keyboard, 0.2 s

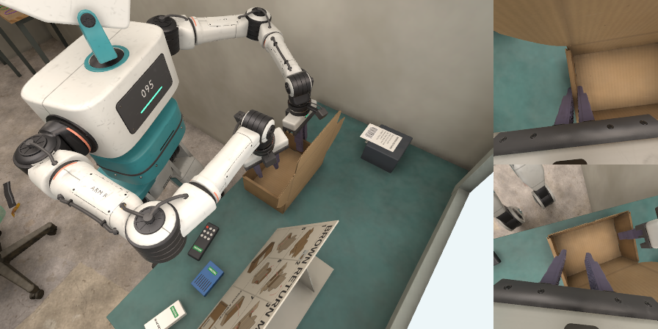R 12 710 494, 8 97 23, 89 -17 42, 44. L 137 788 639, 11 99 -7, -63 1 -78, 9. Base. Camera 826, -6 81 59, 100 7 0

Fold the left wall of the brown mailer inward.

R> d9 r6 w16 i10 e12 j1 z39 L> x1
